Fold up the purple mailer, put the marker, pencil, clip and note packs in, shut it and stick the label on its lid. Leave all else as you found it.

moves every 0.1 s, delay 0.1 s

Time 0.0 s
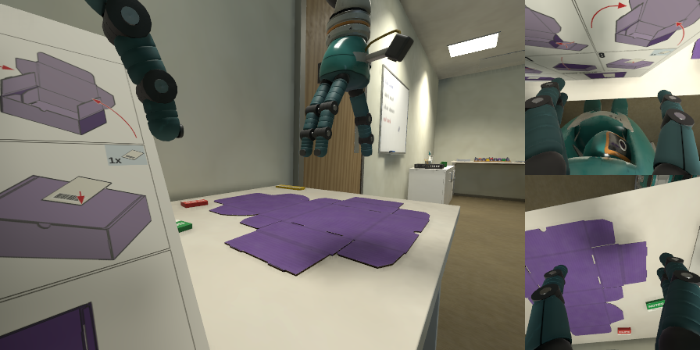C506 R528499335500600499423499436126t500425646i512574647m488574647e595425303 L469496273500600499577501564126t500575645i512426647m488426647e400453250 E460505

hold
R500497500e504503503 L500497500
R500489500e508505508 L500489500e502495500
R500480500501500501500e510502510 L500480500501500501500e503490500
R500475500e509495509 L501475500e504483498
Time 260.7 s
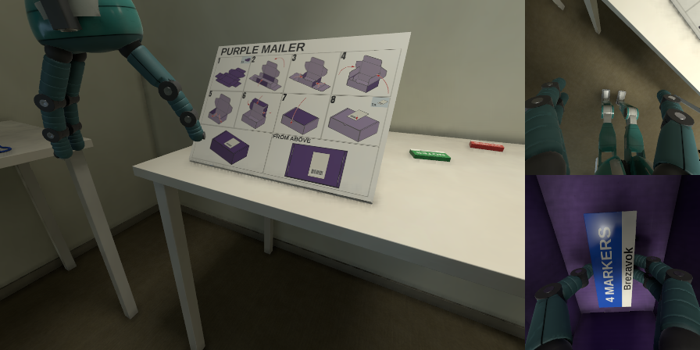C525 R652544288500600500456500410050t500467645i512534646m488534646e635445227 L457516313507599510599492511126t500573646i512429647m488429647e386469283 E500524

R500499500t500498500i500502500m500502500 L452464480500490497500t500490499i500511499m500511499
R500489500t500497500i500503500m500503500 L452465481500490498500t500493500i500511500m500511500
R500476500t500496500i500504500m500504500 L455467482500491498500t500494500i500511500m500511500
R500462500t500488500i500512500m500512500 L472479488499494499500t500494500i500512500m500512500
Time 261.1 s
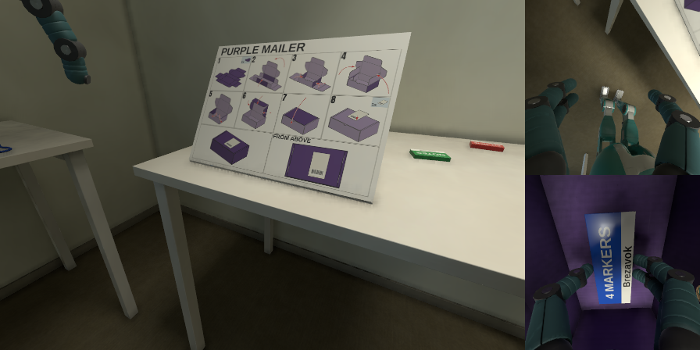C525 R652541288500600500456500410056t500463646i512537646m488537646e634444227 L435500305510599512596487526099t500560646i512444647m488444647e369456261 E500524

R500454499t500486500i500513500m500513500e497490482 L490493496t500494500i500505500m500505500
R500455500e498493484 Lt500493500i500505500m500505500
R500462501 L501501501500500500500t500492500
R500478500 Lt500495500i500507500m500507500
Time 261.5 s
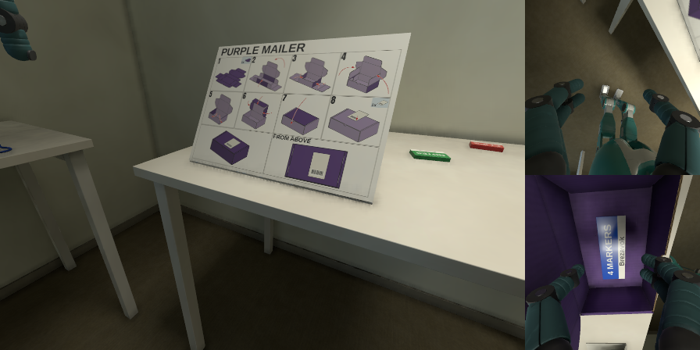C525 R652522288500600500456500410082t500450646i512549646m488549646e633440220 L431497303510599511595487530083t500552646i512452647m488452647e366452252 E500524

R500493499 L500500500t500500499i500501500m500501500
Lt500500499i500502500m500502500
Lt500486499i500509499m500509499
Lt500497500i500498500m500498500 B499500499
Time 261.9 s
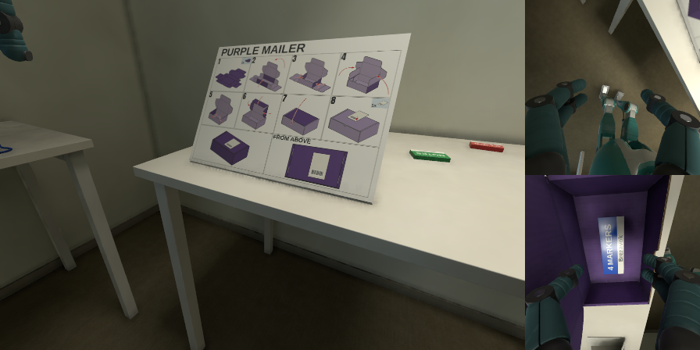C525 R652518288500600500456500410084t500449646i512550646m488550646e633439218 L431497303510599511595487530077t500550645i512455647m488455647e366452252 E500524

Li500497500m500497500 B496497491
B490493475
Lt500503500 B483489458
B477486446
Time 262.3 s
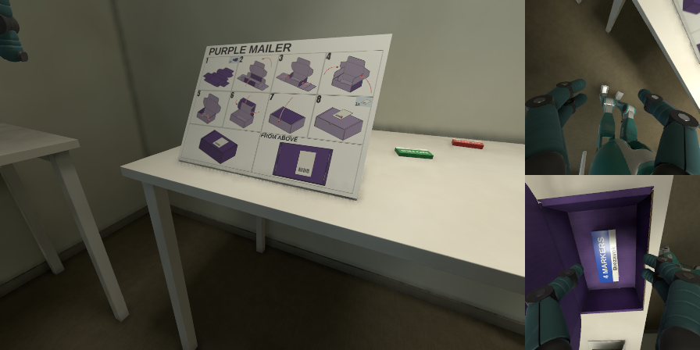C525 R652518288500600500456500410084t500449646i512550646m488550646e632439221 L431497303510599511595487530074t500546645i512455647m488455647e365451250 E500524

B473483437
B471483434
B473484437
B477486445
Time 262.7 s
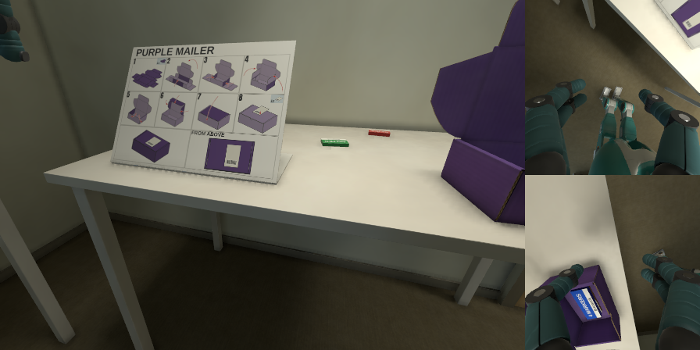C525 R652519288500600500456500410084t500449646i512550646m488550646e631439223 L431497303510599511595487530075t500547645i512455647m488455647e363452250 E500524

B482489458
B489493474
B496497489
hold
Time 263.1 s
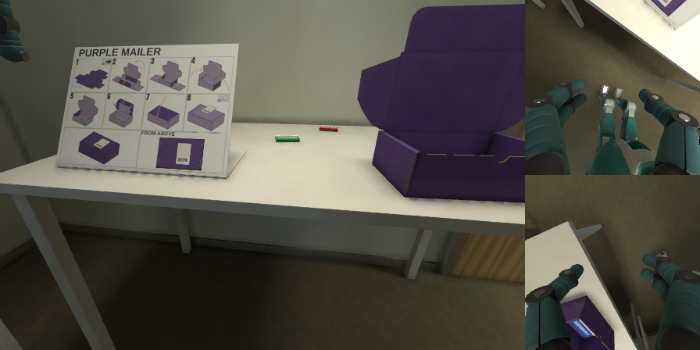C525 R652519288499600500456500410084t500449646i512550646m488550646e633440219 L431497303510599512595487530075t500547645i512455647m488455647e366452253 E500524

hold
hold
hold
hold
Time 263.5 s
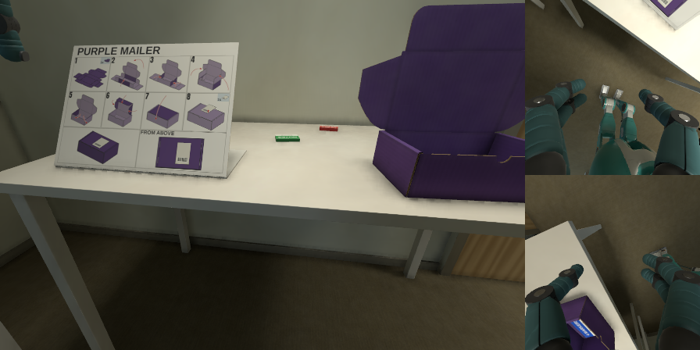C525 R652518288500600500456500410084t500449646i512550646m488550646e633439218 L431497303510599511595487530075t500547645i512455647m488455647e366452252 E500524

hold
hold
B503500497
B510498489
B520496477
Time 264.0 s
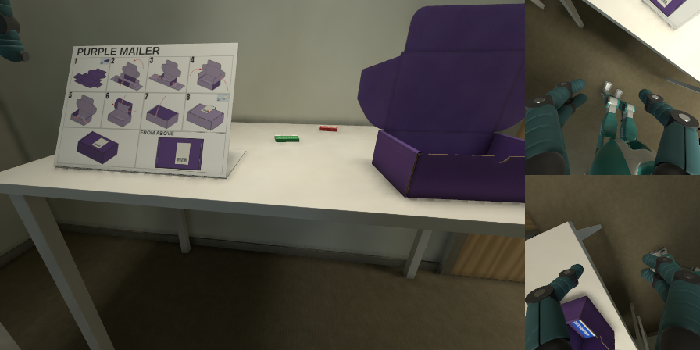C525 R652518288500600500456500410084t500449646i512550646m488550646e633440219 L431497303510599512595487530075t500547645i512455647m488455647e366452252 E500524

B530494465
B539492454
B546490445
B552488438
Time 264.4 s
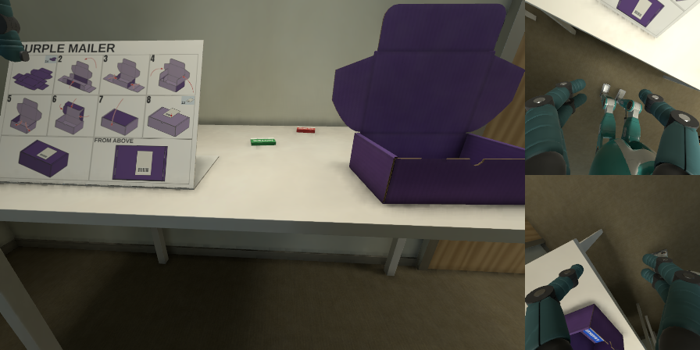C525 R652518288500600500456500410084t500449646i512550646m488550646e633440219 L431497303510599512595487530075t500547645i512454647m488455647e366452252 E500524

B558486432
B562485427
B563485424
B564484423
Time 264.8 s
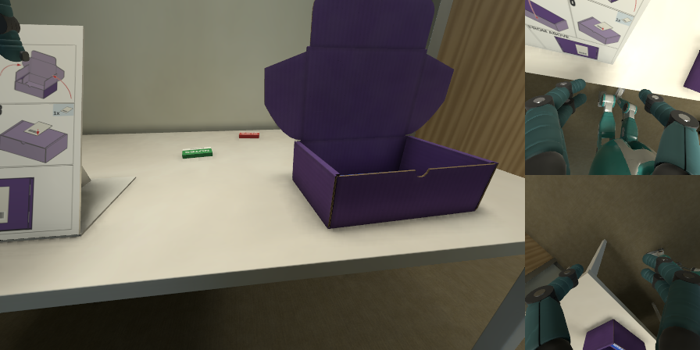C525 R652518288500600500456500410084t500449646i512550646m488550646e633439218 L431497303510599511595487530075t500547645i512454647m488455647e366452252 E500524

B564484424
B563485426
B558486431
B553487436
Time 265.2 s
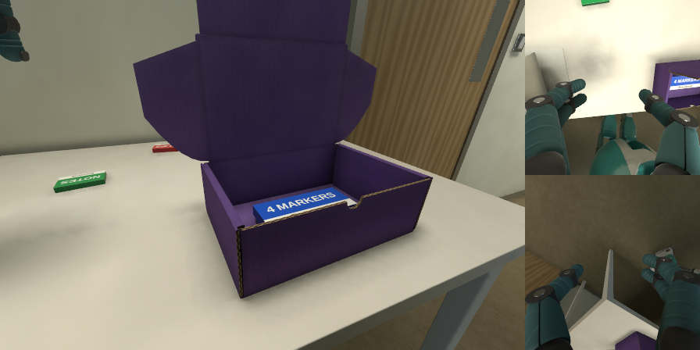C525 R652518288500600500456500410084t500449646i512550646m488550646e634439218 L431497303510599511595487530075t500547645i512454647m488455647e368452259 E500524

B547489444
B540492453
B531494463
B522496473
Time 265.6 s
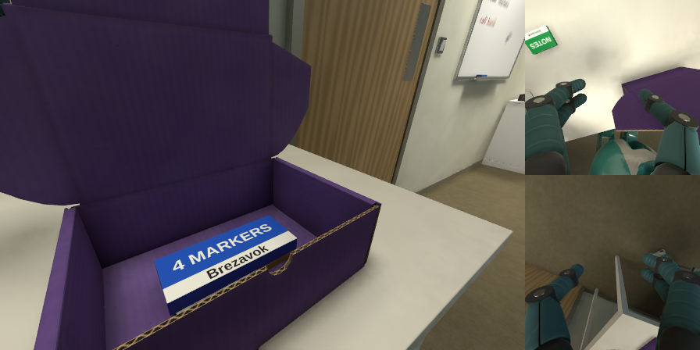C525 R652519288500600500456500410084t500449646i512550646m488550646e633439218 L431497303510599511595487530075t500547645i512454647m488455647e367452256 E500524

B513497485
hold
hold
hold
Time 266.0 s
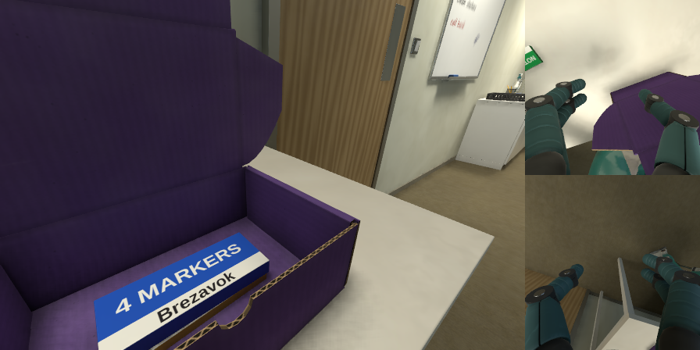C525 R652519288500600500456500410084t500449646i512550646m488550646e633439218 L431497303510599511595487530075t500547645i512454647m488455647e366451252 E500524

hold
hold
hold
hold
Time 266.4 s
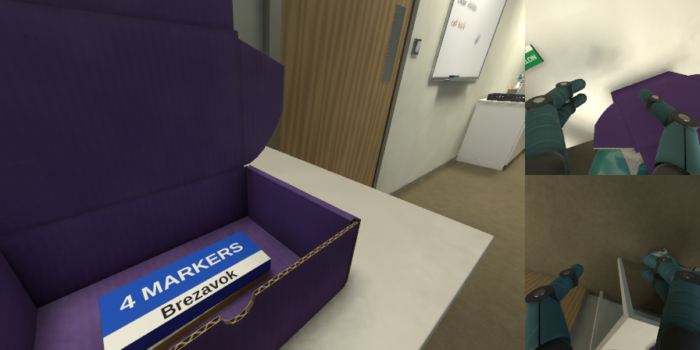C525 R652518288500600500456500410084t500449646i512550646m488550646e633439218 L431497303510599511595487530075t500547645i512454647m488455647e366451252 E500524

hold
L487507512499488501500
L475513523498476501500
L470516527498472501500
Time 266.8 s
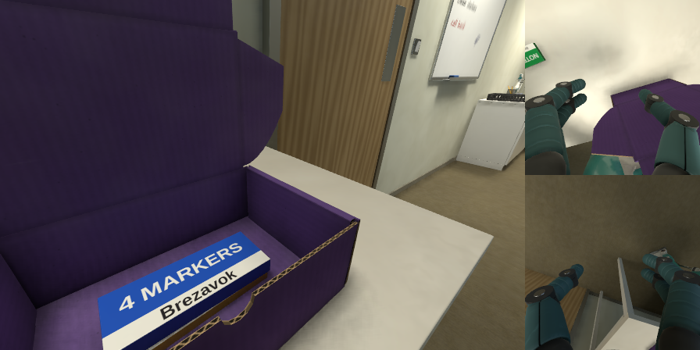C525 R652518288500600500456500410084t500449646i512550646m488550646e633439219 L427499306508599512590488541075t500547645i512454647m488455647e366452252 E500524

L469515528498472501500
L469516527498472501500
L470516527498472501500
L470515527498472500500
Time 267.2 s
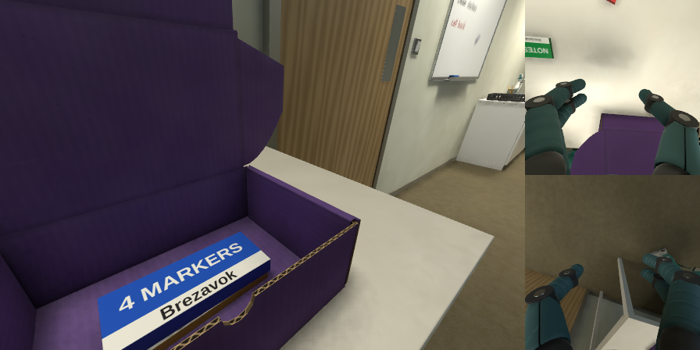C525 R652518288500600500456500410084t500449646i512550646m488550646e633439218 L413506318502599510565491576075t500547645i512454647m488455647e366455254 E500524

L470515527498472500500
L470516527498472500500
L471515528498472500500
L470515528498472500500
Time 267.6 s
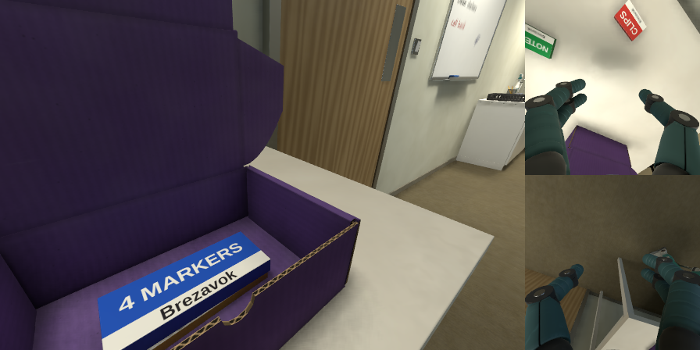C525 R652518288500600500456500410084t500449646i512550646m488550646e633439218 L400513330499600506527494596075t500547645i512454647m488455647e368460259 E500524

L470515527498472499500
L470515527498472499500
L469516527498472499500
L470516527499472499500
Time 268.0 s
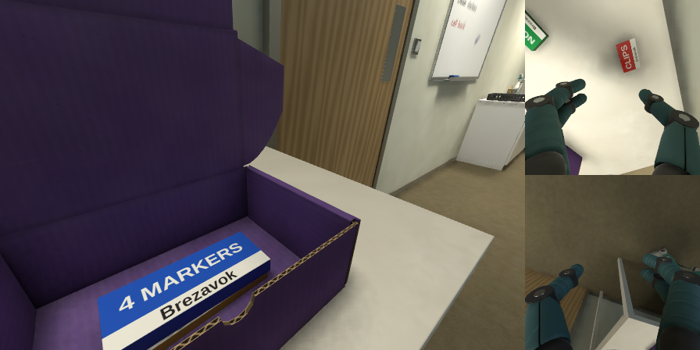C525 R652518288500600500456500410084t500449646i512550646m488550646e633439218 L388519341499600502490498599075t500547645i512454647m488455647e372465267 E500524

L472514525499474499500
L482508516500484499500
L494502505
L499500500501499501500
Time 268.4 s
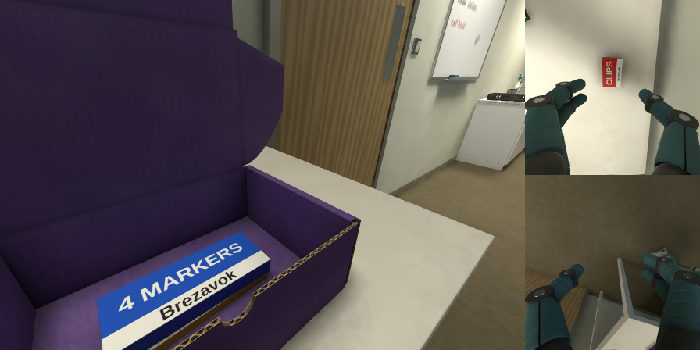C525 R652518288500600500456500410084t500449646i512550646m488550646e633439218 L377524350501600500455501590075t500547645i512454647m488455647e379469276 E500524

hold
hold
L499524500500499500500t500495500i500504500m500504500
L499547499500498500500i500505500m500505500
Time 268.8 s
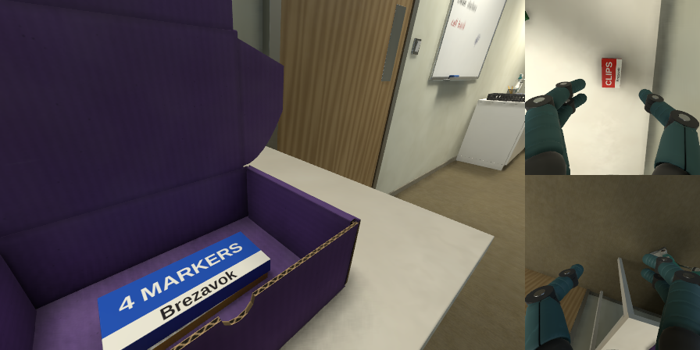C525 R652518288500600500456500410084t500449646i512550646m488550646e633440218 L377525351500600501455499589075t500547645i512455647m488455647e379469276 E500524

L499550499t500495500i500505500m500505500
L499538500t500496500
L501527500t500487499i500510499m500510499
L500517500t500496500i500503500m500503500
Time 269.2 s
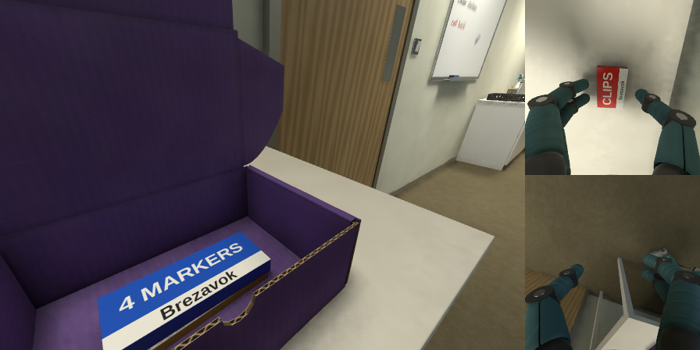C525 R652518288500600500456500410084t500449646i512550646m488550646e633439218 L377545350500600500453500588064t500541645i512460647m488460647e380478276 E500524

L500508500t500502500i500499500m500499500
hold
hold
L500503499i500496501m500496501
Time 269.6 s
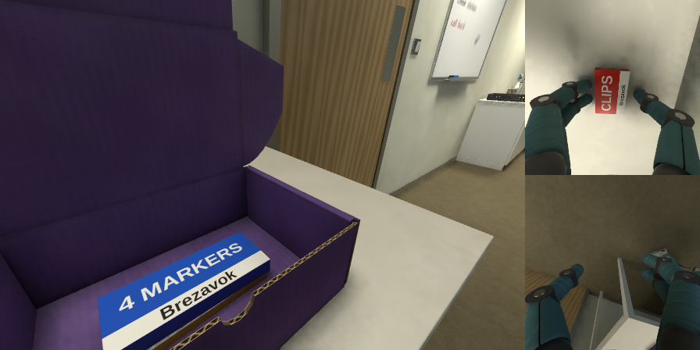C525 R652518288500600500456500410084t500449646i512550646m488550646e633439219 L377548350500600500453500588059t500540645i512463646m488463646e381480276 E500524

Lt500496500i500503501m500503501
Li500504501m500504501
Lt500495500i500505500m500505500
Lt500495500i500505500m500505500
Lt500495500i500505500m500505500
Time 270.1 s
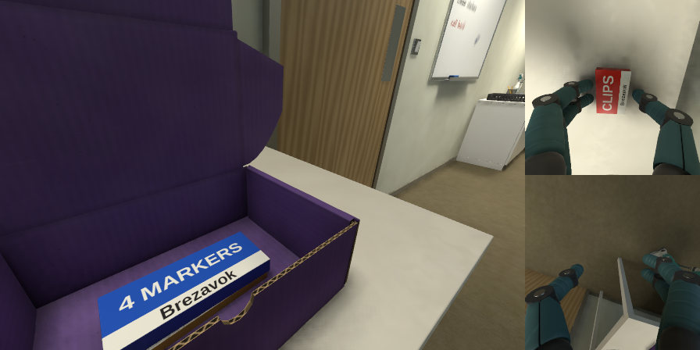C525 R652519288500600500456500410084t500449646i512550646m488550646e633440219 L377547350500600500454500589055t500537645i512465646m488465647e381480276 E500524

Lt500495500
Lt500495500i500505500m500505500
Lt500495500m500505500
Lt500495500i500505500
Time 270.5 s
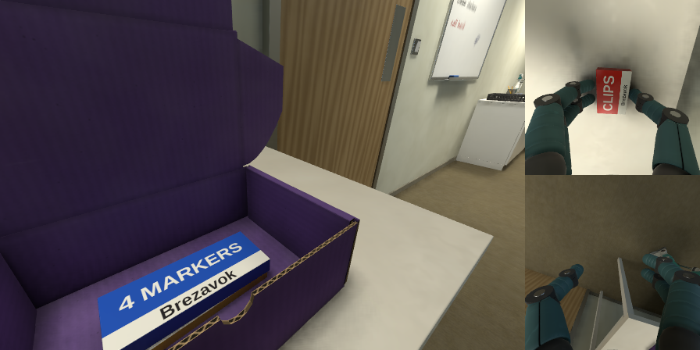C525 R652519288500600500456500410084t500449646i512550646m488550646e633440219 L377547350500600500453501589046t500531645i512467646m488467646e380480276 E500524

Lt500495500m500501500
Lt500499500i500500501
Lt500496499i500504500m500504500
Lt500492498i500508499m500508499
Lt500488496i500510498m500511498
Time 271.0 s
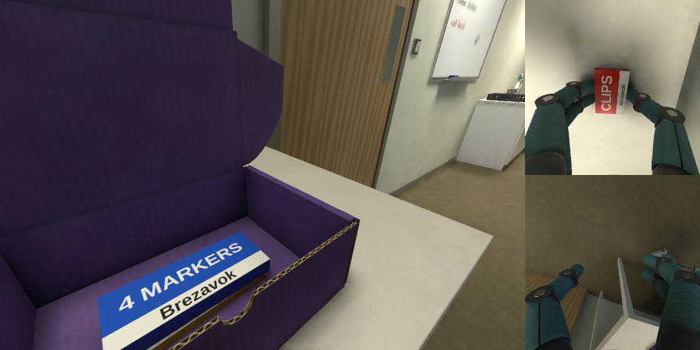C525 R652518288500600500456500410084t500449646i512550646m488550646e633440219 L377547350500600500453500589043t500528646i512468647m488468647e380480276 E500524

Lt500489497
Lt500489497i500511498m500511498
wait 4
L499501501
L499493501
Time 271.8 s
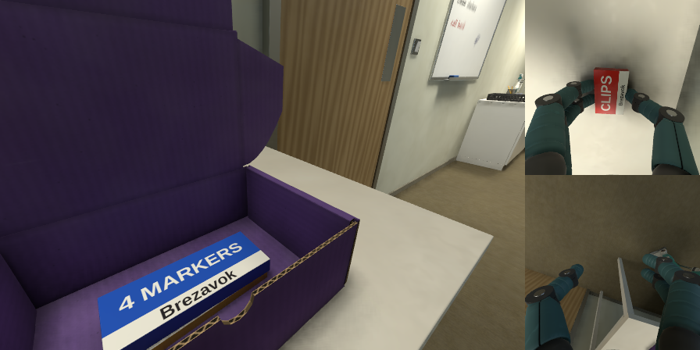C525 R652518288500600500456500410084t500449646i512550646m488550646e633440219 L377548350500600500453500589040t500526645i512469646m488469646e380480276 E500524

L499481501
L500463500
L500450499
L500445500
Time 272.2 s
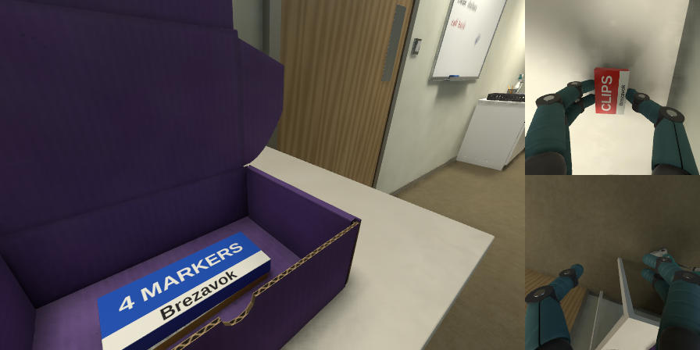C525 R652518288500600500456500410084t500449646i512550646m488550646e633439218 L377539350500600500453500589039t500526645i512470646m488470646e379475275 E500524

L500449500
L501470500
L500490500
hold
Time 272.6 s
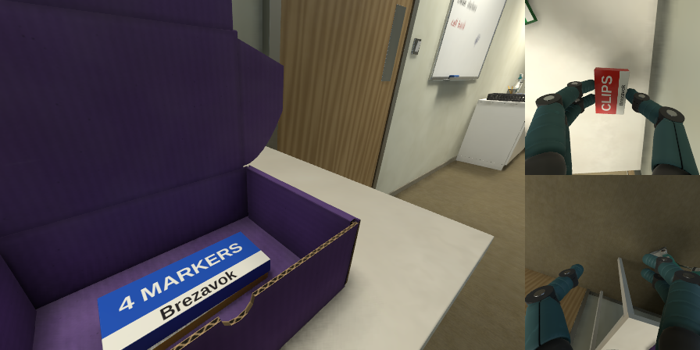C525 R652518288500600500456500410084t500449646i512550646m488550646e633439218 L377519350500600501453499589039t500526645i512470646m488470646e379467275 E500524

hold
hold
hold
B498498504
B493494515
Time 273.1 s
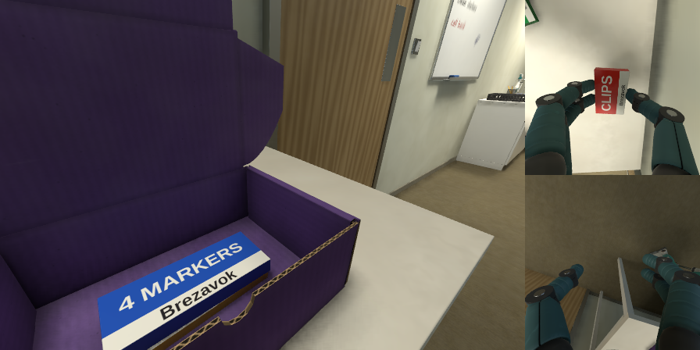C525 R652518288500600500456500410084t500449646i512550646m488550646e633439218 L377519350500600500453500589039t500526645i512470646m488470646e379467276 E500524

B486487531
B479480546
B474475558
B471472565
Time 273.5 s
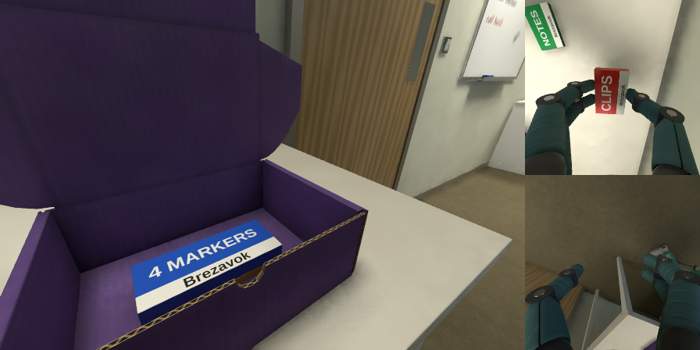C525 R652518288500600500456500410084t500449646i512550646m488550646e633439218 L377519350500600500453500589039t500526645i512470646m488470646e379467275 E500524

B470470568
B471471566
B474474561
B478478551
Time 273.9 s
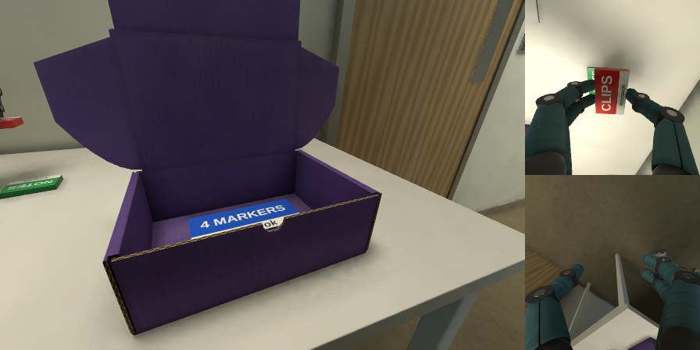C525 R652518288500600500456500410084t500449646i512550646m488550646e632440217 L377519350500600500453500588039t500526645i512470646m488470646e379467280 E500524

B483484537
B490491521
hold
L499502501499500500500
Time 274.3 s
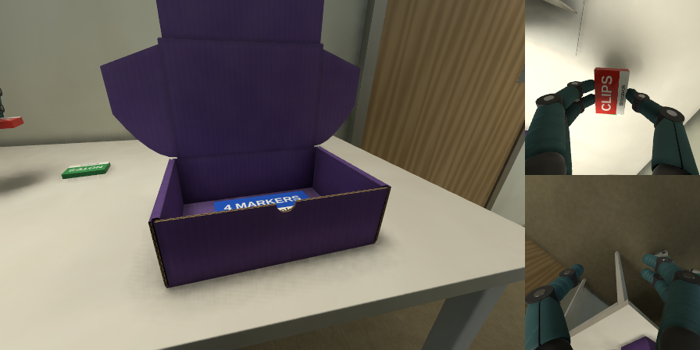C525 R652519288500600500456500410084t500449646i512550646m488550646e633440219 L377519350500600501453499589039t500526645i512470646m488470646e378467276 E500524

hold
L500500500
hold
hold
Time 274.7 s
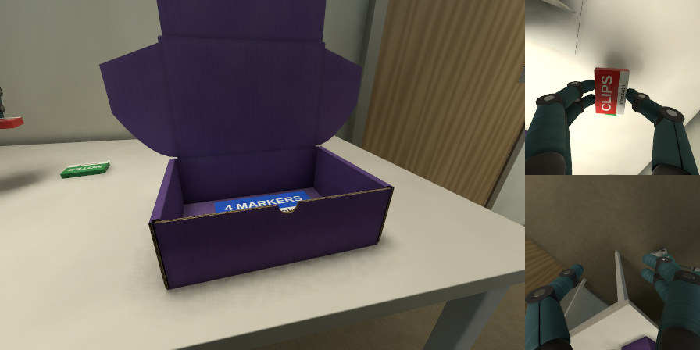C525 R652518288500600500456500410084t500449646i512550646m488550646e633439219 L377519350500600500453500589039t500526645i512470646m488470646e379467276 E500524

hold
L517500485500501500500
L534500470500502500500
L541499462500503500500
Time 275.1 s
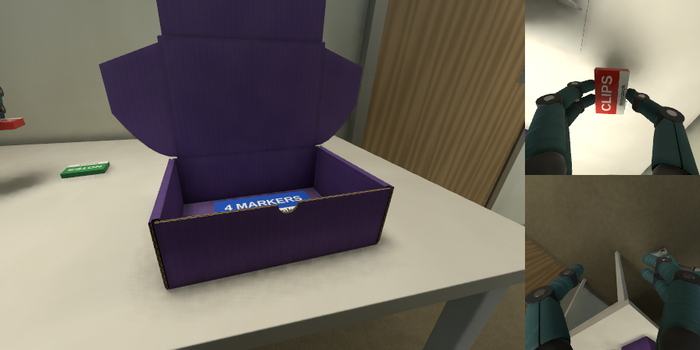C525 R652518288500600500456500410084t500449646i512550646m488550646e633439218 L380519348500600500454500589039t500526645i512470646m488470646e377467273 E500524

L544499462500503499500
L546500463500503499500
L547500464500503500500
L548500464499503499500
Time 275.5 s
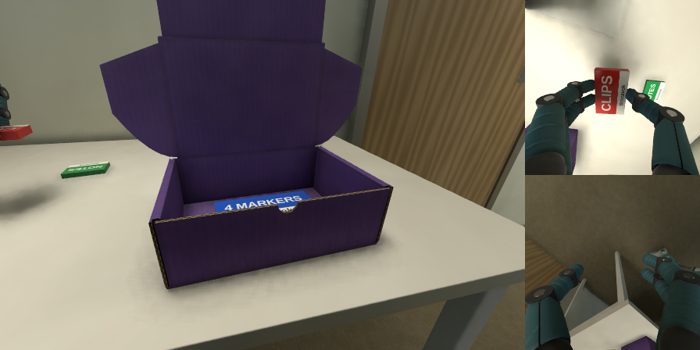C525 R652518288500600500456500410084t500449646i512550646m488550646e633439218 L398519331499600500458499591039t500526645i512470646m488470646e369464263 E500524

L549500465499503499500
L549500467500503499500
L551500468500503499500
L552500471499503499500e511505518
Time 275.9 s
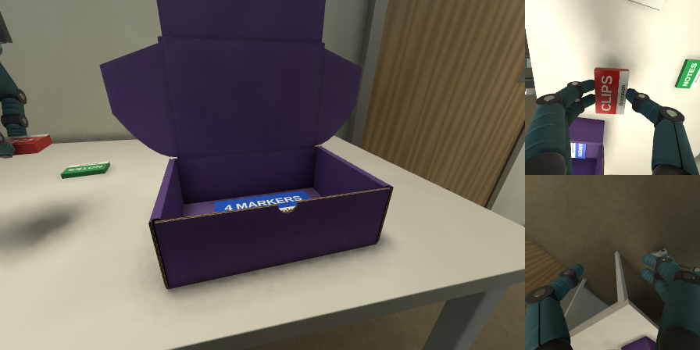C525 R652518288500600500456500410084t500449646i512550646m488550646e633439218 L420519316499600500462499593039t500526645i512470646m488470646e369464262 E500524

L553500474499503500500
L554500478500503500500
L555500481500503499500
L556500488499503499500
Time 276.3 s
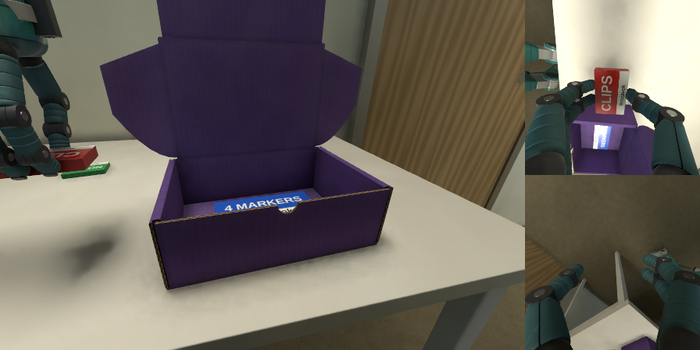C525 R652519288500600500456500410084t500449646i512550646m488550646e633440219 L446520303499600501467499594039t500526645i512470646m488470646e376468272 E500524

L558500494499503499500
L558500504500503499500
L555500514500503500500
L551500526500503500500
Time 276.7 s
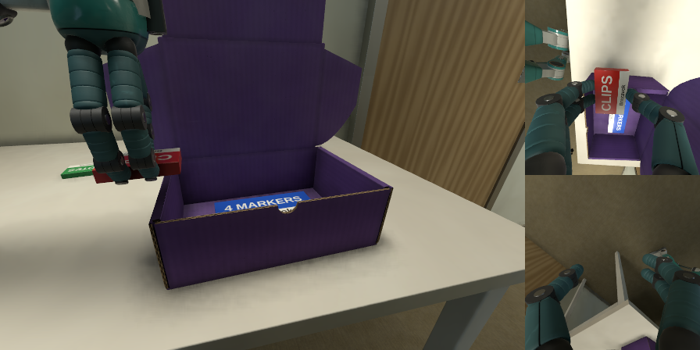C525 R652519288500600500456500410084t500449646i512550646m488550646e633440218 L471519303500600500471500596039t500526645i512470646m488470646e395474289 E500524

L544500535500503500500
L527500526
L510500510
L500500502
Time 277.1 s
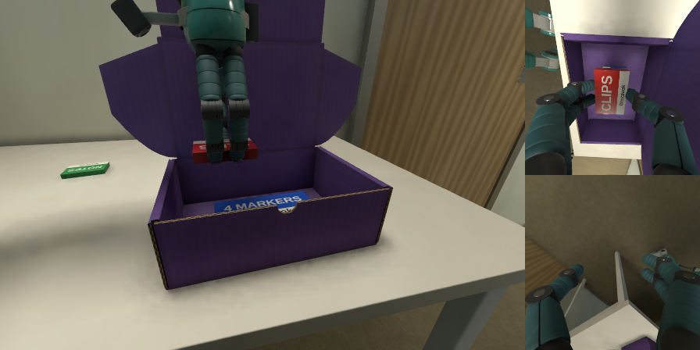C525 R652519288500600500456500410084t500449646i512550646m488550646e633440218 L486520314499600499474500597039t500526645i512470646m488470646e415474298 E500524

L498499500501500499500
L499500500
L500501500
L501513501
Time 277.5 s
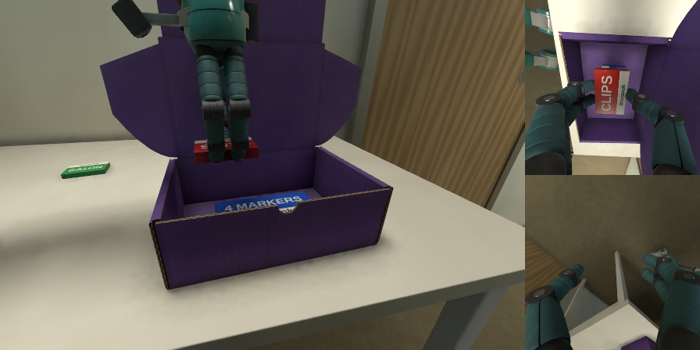C525 R652519288500600500456500410084t500449646i512550646m488550646e633440218 L486520314500600500474500597039t500526645i512470646m488470646e415474298 E500524

L502527502
L502536502
L501538501e499516497
L500531500
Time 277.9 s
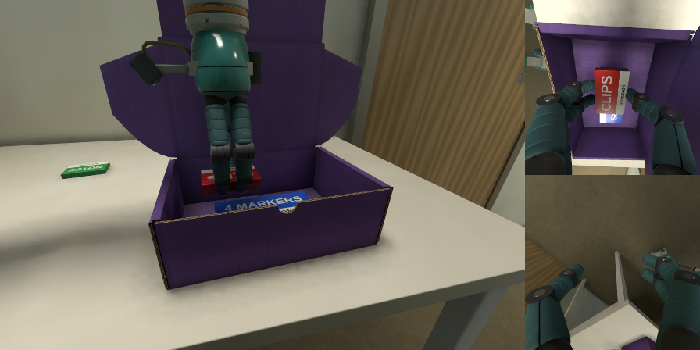C525 R652519288500600500456500410084t500449646i512550646m488550646e633440218 L487532314500600500474500597039t500526645i512470646m488470646e415480298 E500524

L500520500
L500511500
L500506500
L500503500
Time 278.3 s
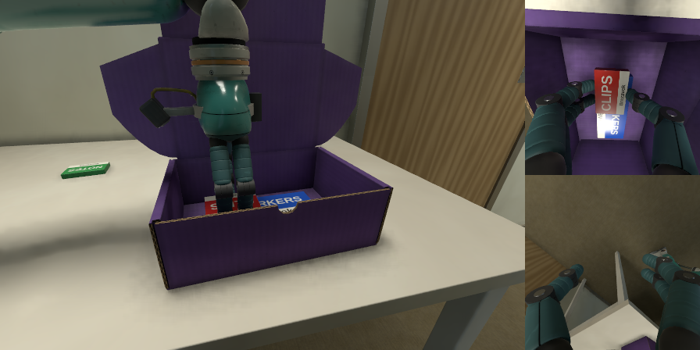C525 R652519288500600500456500410084t500449646i512550646m488550646e633440218 L487540314500600500474500597039t500526645i512470646m488470646e415484297 E500524

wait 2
Lt500491498i500508499m500508499
Lt500496499i500503499m500504499
Lt500501500i500499500m500499500
Lt500502500i500498500m500498500
Lt500503500i500497500m500497500
Lt500503500i500496500m500496500
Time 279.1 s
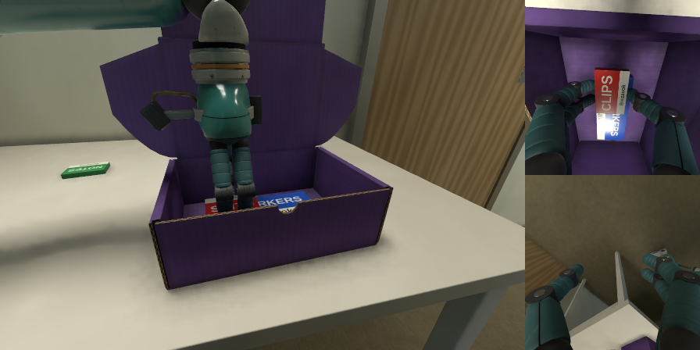C525 R652519288500600500456500410084t500449646i512550646m488550646e633440218 L487540314500600500474500597042t500528645i512468646m488468646e415484297 E500524

Lt500512500i500490500m500490500
Lt500520500i500483500m500483500
Lt500519500
Lt500512500i500491500m500491500
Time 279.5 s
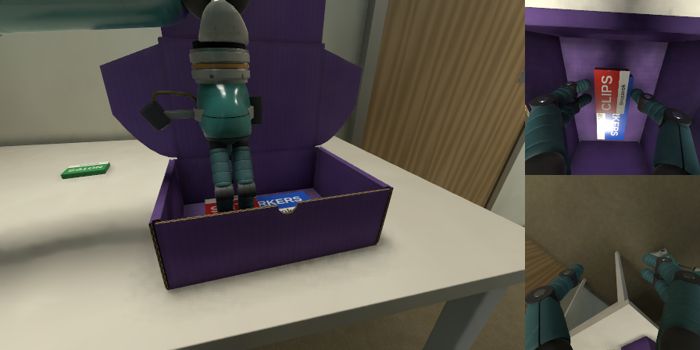C525 R652519288500600500456500410084t500449646i512550646m488550646e633440218 L487540314500600500474500597063t500539646i512459647m488459647e415484297 E500524

hold
hold
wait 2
L500499500
L500490500
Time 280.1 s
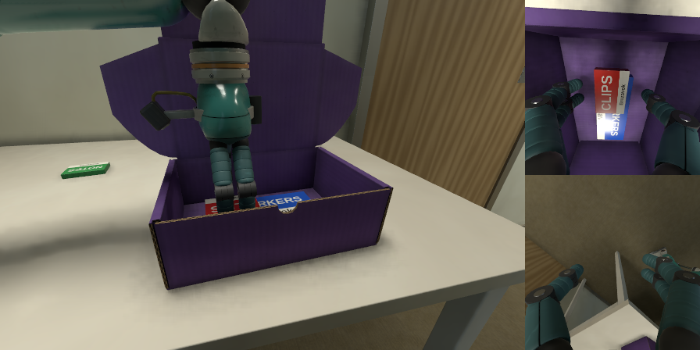C525 R652519288500600500456500410084t500449646i512550646m488550646e633440218 L487540314500600500474500597083t500551646i512450647m488450647e415484297 E500524

L500478500
L500465500
L500455500
L500460500
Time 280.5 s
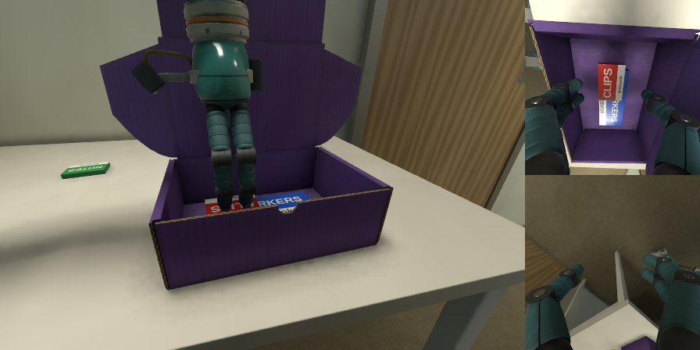C525 R652519288500600500456500410084t500449646i512550646m488550646e633440218 L487529314500600500474500597083t500551646i512450647m488450647e415480297 E500524

L499472499
L485485486500499500500e483481496
L467495470e462483487
L452501469500499500500e450492478
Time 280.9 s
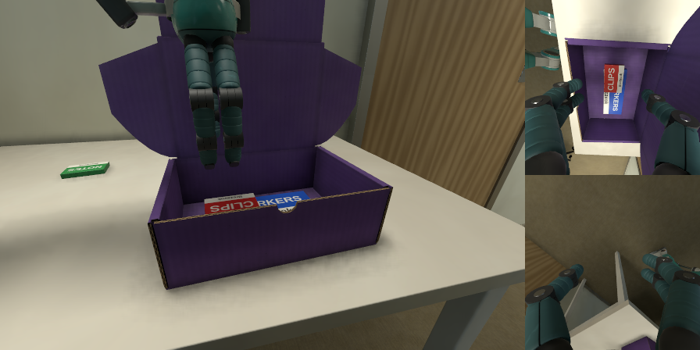C525 R652519288500600500456500410084t500449646i512550646m488550646e633439218 L482518310500600501473499596083t500551646i512450647m488450647e412471298 E500524

L445503480500498500500e448496471
L443504497e449495466
L444504511500499500500
L446504523
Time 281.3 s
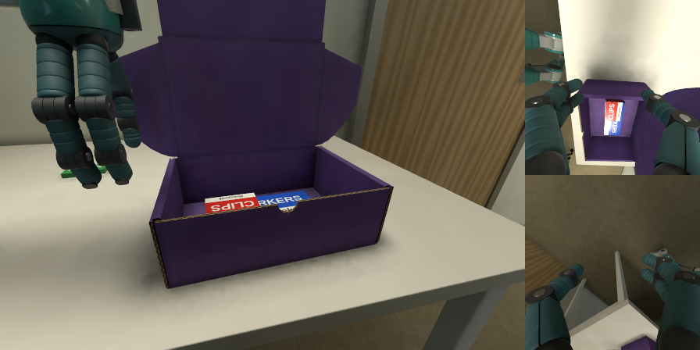C525 R652518288500600500456500410084t500449646i512550646m488550646e633440218 L459519304500600502471499596083t500551646i512450647m488450647e390468285 E500524

L449504531501499500500
L452504536501498501500
L455504540501498501500
L457504543
